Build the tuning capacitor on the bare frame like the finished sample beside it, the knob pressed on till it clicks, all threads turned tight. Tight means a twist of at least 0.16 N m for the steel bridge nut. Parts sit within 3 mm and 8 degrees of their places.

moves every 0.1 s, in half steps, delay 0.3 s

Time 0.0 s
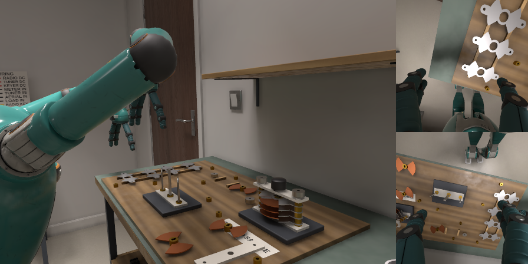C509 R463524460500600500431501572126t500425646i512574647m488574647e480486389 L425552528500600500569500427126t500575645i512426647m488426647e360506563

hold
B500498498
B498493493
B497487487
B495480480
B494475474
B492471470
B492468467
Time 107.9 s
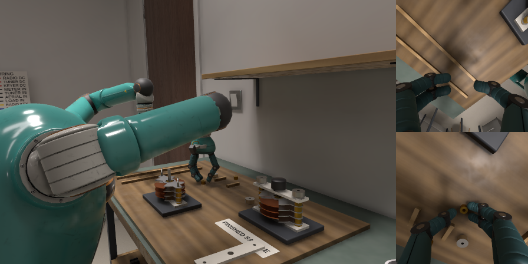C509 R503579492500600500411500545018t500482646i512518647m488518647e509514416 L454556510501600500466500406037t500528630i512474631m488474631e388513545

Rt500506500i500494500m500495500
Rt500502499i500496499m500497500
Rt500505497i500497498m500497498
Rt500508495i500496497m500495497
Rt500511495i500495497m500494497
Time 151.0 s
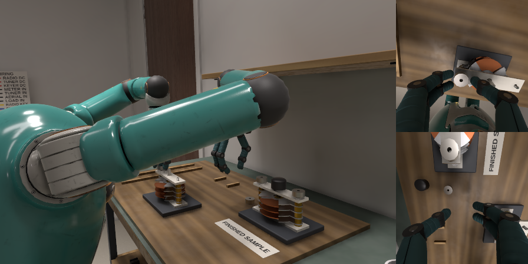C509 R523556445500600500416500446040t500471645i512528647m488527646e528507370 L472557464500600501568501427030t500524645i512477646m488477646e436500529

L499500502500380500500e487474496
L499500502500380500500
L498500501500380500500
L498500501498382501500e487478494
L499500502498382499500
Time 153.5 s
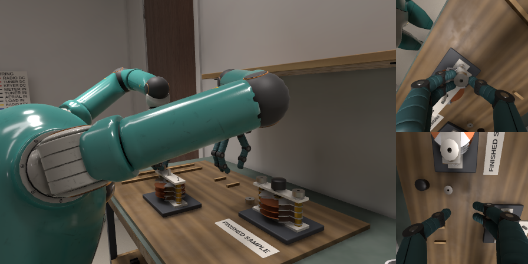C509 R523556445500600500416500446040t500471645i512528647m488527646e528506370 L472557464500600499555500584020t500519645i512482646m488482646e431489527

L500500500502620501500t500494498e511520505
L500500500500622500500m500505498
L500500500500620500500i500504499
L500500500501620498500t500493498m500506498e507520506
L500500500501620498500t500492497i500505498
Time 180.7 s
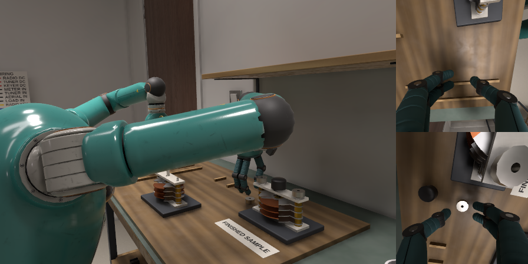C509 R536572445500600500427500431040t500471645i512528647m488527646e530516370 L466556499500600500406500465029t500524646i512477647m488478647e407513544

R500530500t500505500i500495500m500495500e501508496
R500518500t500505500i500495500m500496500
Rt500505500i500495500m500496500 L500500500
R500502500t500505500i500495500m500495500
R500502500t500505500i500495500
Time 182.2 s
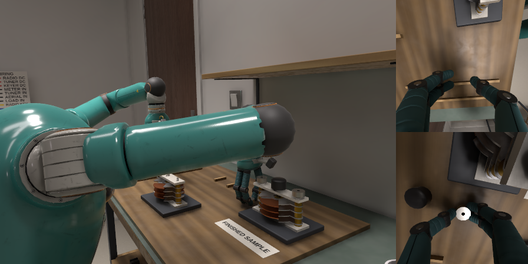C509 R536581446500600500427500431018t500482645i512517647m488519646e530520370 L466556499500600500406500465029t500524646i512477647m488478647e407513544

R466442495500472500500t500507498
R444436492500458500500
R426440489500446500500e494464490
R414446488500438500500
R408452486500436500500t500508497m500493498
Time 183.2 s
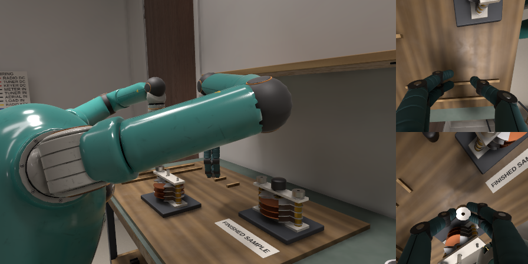C509 R507557441500600500491500400018t500482645i512516646m488518646e528509369 L466556499500600500406500465029t500524646i512477647m488478647e407513544

R438494491499462502500
R460504495500474500500
R476510497500484500500
R490508499499492502500
R498502499
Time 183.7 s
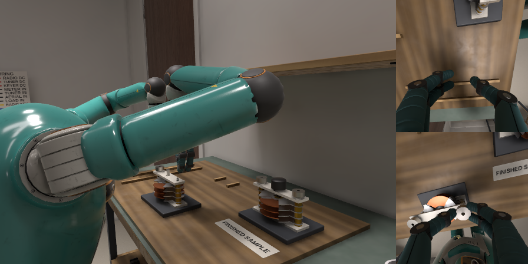C509 R487553438500600500536500407018t500482645i512516646m488518646e527505374 L466556499500600500406500465029t500524646i512477647m488478647e407513544

hold
hold
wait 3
R499506502498500499500
R499512504
R499512502498500499500
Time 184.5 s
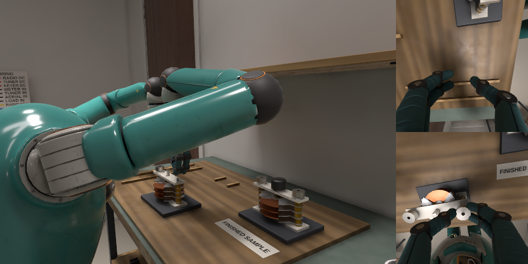C509 R485554438500600500541500409018t500482645i512516646m488518646e527506376 L466556499500600500406500465029t500524646i512477647m488478647e407513544

R500510500
R500510500
R500510500
hold
R498506499
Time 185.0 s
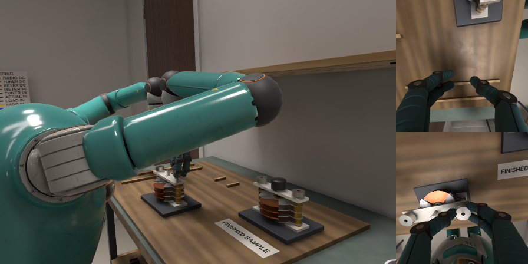C509 R485556438500600499541499409018t500482645i512516646m488518646e527507377 L466556499500600500406500465029t500524646i512477647m488478647e407513544

hold
hold
R502500501
hold
R502500501500508500500
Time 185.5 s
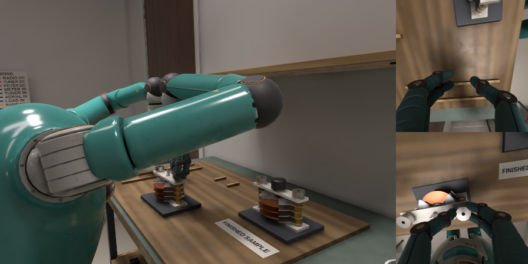C509 R484558438500600499541499409018t500483645i512516646m488519646e527508377 L466556499500600500406500465029t500524646i512477647m488478647e407513544

R502500501500546500500e498486493
R502500501500588500500
R502500501500608500500e495474488
R502500501500612500500
R502500501500612500500t500506498i500495498e493472490
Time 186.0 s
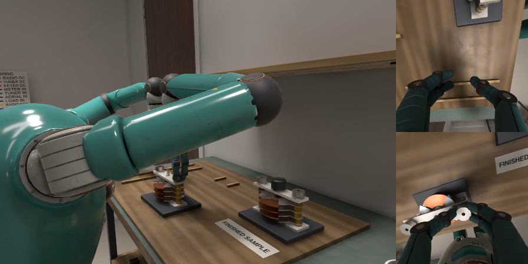C509 R484558438500600499519499402017t500483645i512516646m488519646e527507377 L466556499500600500406500465029t500524646i512477647m488478647e407513544

R500500500502612501500t500507498m500492498
R500500500502612501500i500494498
R500500500500610500500e491476495
R499500502500612500500
R498500501500612500500e487468494
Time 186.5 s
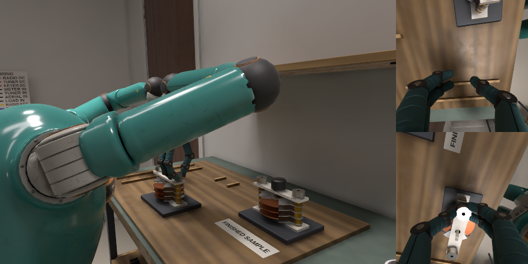C509 R485558438500600500425500434018t500483645i512517646m488519646e525500374 L466556499500600501406500465029t500524646i512477647m488478647e407513544

R498500501500612500500
R499500504500612500500
R499500504502612501500e487472496
R499500504502614501500
R499500504500612500500
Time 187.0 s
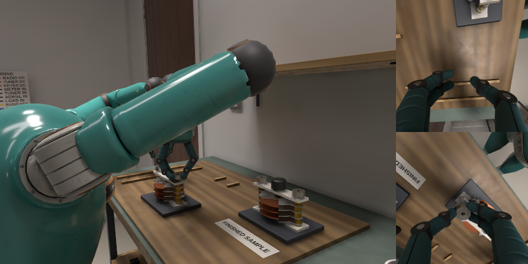C509 R485558437500600499405501531017t500482645i512516646m488518646e522493372 L466556499500600501406500465029t500524646i512477647m488478647e407513544

R499500504500612500500e481468501
R499500504500614500500
R499500504502612499500
R498500506502610501500i500496499m500494498e480472503
R498500506500612500500
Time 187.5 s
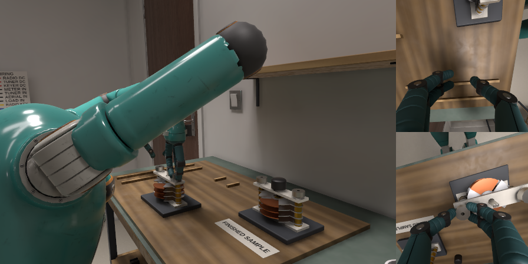C509 R484558437501600499480501598017t500482646i512515646m488517646e519486372 L466556499500600501406500465029t500524646i512477647m488478647e407513544

R499500504500612500500e486482504
R499500504500612500500
R501500504500612500500e497498503
R501500504500612500500
R501500504500612500500e501500502
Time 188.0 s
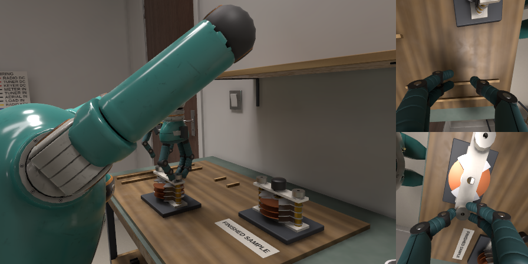C509 R484558437501600499574500567018t500481646i512515646m488517646e514479372 L466556499500600501406500465029t500524646i512477647m488478647e407513544

R499500504500610500500e501500502
R501500504500610500500
R501500504500604500500
R499500504501566498500
R499500502501524498500
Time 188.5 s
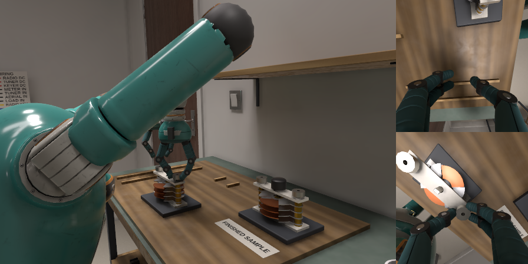C509 R484558438500600498596499471018t500482645i512516646m488518647e514478373 L466556499500600501406500465029t500524646i512477647m488478647e407513544

Rm500492497
hold
Rt500505498i500496499m500493498
R499498502t500502499i500499499m500498499
R499496502499496502500t500499500i500501500m500501500
R499494502499482502500t500498500i500502500m500502500
R498494499502462501500t500497500i500503500m500503500
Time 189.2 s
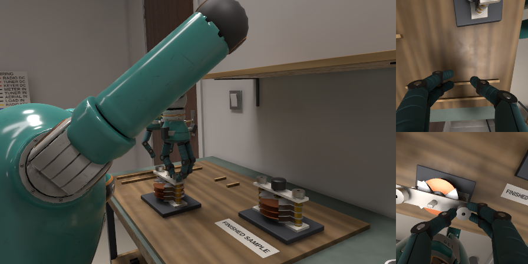C509 R484558438501600498576498435018t500482645i512516646m488519647e511475373 L466556499500600501406500465029t500524646i512477647m488478647e407513544

R498496499502428501500t500496500i500504500m500504500e509512496
R501500498500398500500t500496500
R501502498501384498500i500503500m500501500
R501500498501380498500t500498500m500499500
R501500498500380500500e518528501
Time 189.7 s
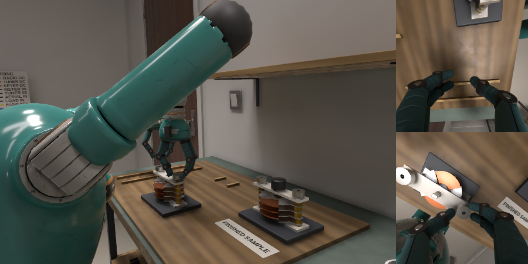C509 R484557438500600499596500470026t500479645i512520647m488523647e513477372 L466556499500600500406500465029t500524646i512477647m488478647e407513544

R501500498498380499500
R501500498500380500500
R502502499500380500500e516530501
R502500499500382500500
R502500499500382500500e512526501
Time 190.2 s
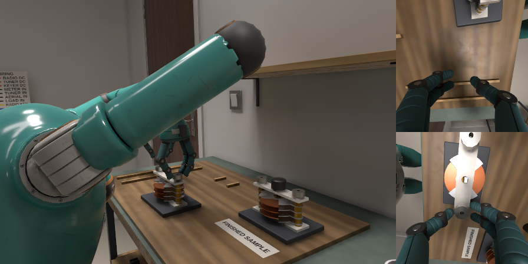C509 R484557438501600499569500573029t500476645i512523647m488523647e518485372 L466556499500600501406500465029t500524646i512477647m488478647e407513544

R502500499500380500500
R502500501500378500500
R502500501500382500500e511526505
R502502501500380500500
R499500502500380500500
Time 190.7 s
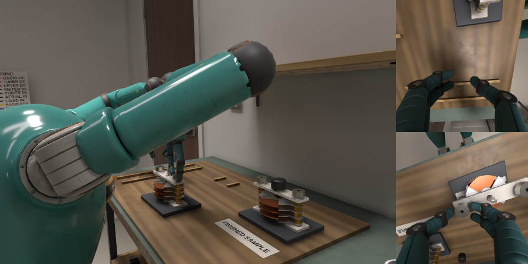C509 R485557437501600500465500594029t500476645i512523647m488523647e523493372 L466556499500600500406500465029t500524646i512477647m488478647e407513544

R499502502500380500500e508526509
R501500502501380498500
R500500500501380498500
R499500502500380500500e506524510
R499500502498380499500
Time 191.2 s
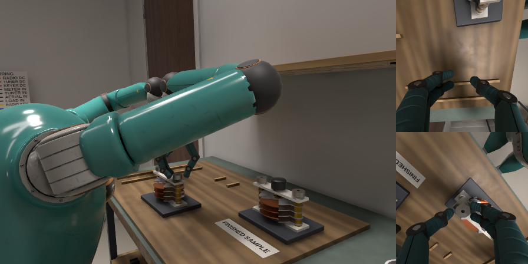C509 R485557438500600500400500510029t500476645i512523647m488523647e526501374 L466556499500600500406500465029t500524646i512477647m488478647e407513544

R499500502498380499500
R499500502500380500500e506526510
R500500500500380500500
R498500499500380500500e504522507
R498500499500378500500
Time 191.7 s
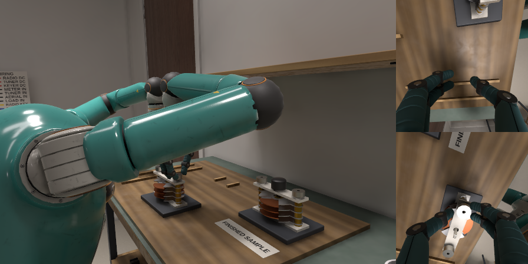C509 R485557438500600499448499415029t500476645i512523647m488523647e527508377 L466556499500600500406500465029t500524646i512477647m488478647e407513544

R498502499500388500500
R498502499500430500500
R500500500500476500500
hold
hold
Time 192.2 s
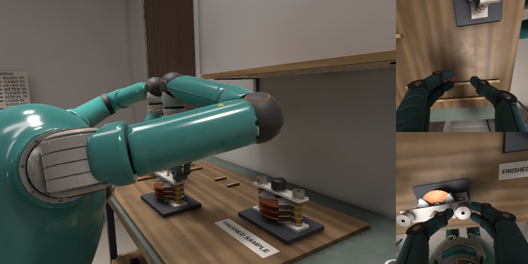C509 R484557438500600499548499412029t500476645i512523647m488523647e528515379 L466556499500600500406500465029t500524646i512477647m488478647e407513544

R500502500500504500500t500505500i500495500m500494500
R498504499500510500500
R500502500500518500500t500505500i500495500m500494500
R500500500500532500500t500505500i500495500m500499500e500488494
R500500500500566500500t500500499i500495500
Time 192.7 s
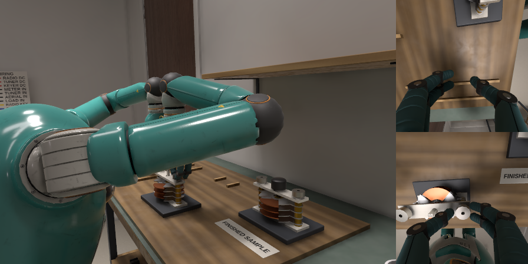C509 R484557438500600499550499414025t500478645i512521647m488521647e528516380 L466556499500600500406500465029t500524646i512477647m488478647e407513544

R500502500500600500500t500499500i500495500m500499499
R502502501500616500500t500503499i500499499m500494498e496474491
R500500500500620500500t500508498i500497498m500492498
R498500501500620500500t500511497i500496498m500491498
R499500502502620501500i500495498m500491497e494474490
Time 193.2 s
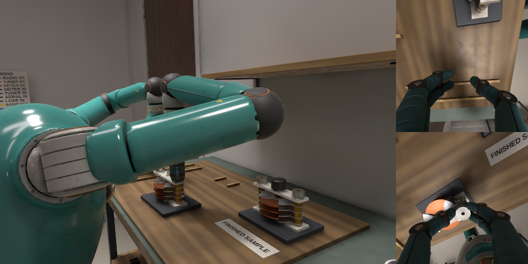C509 R485558438500600499493499400020t500480645i512516647m488520647e528513378 L466556499500600500406500465029t500524646i512477647m488478647e407513544

R498498501502620501500t500508497i500494498
R498498501500620500500e491468493
R498498501500622500500
R499498504502620501500
R499498504502620501500e491474493
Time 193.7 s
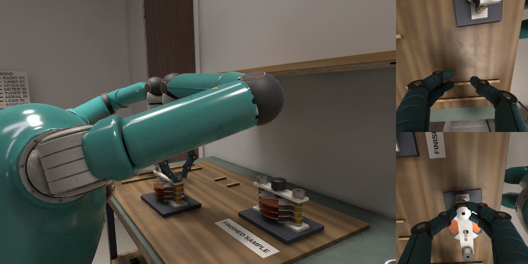C509 R485558437500600500407500463017t500482645i512516646m488518647e527506375 L466556499500600501406500465029t500524646i512477647m488478647e407513544

R499498504502618501500
R499498504501620498500e487464496
R499498504500620500500
R499498504502622501500
R501498504502620501500e487470496
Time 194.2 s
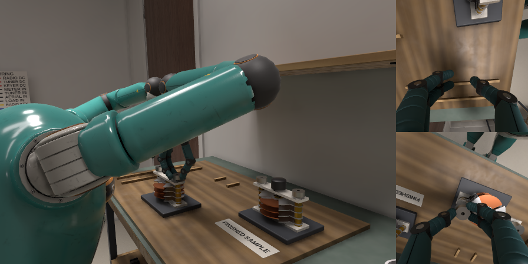C509 R484558437500600500425500566018t500482645i512516646m488518647e525499373 L466556499500600501406500465029t500524646i512477647m488478647e407513544

R501498504500620500500m500494498
R501498504500620500500
R501498504500622500500e484470499
R499498502501620498500
R499498504501622498500e480464498
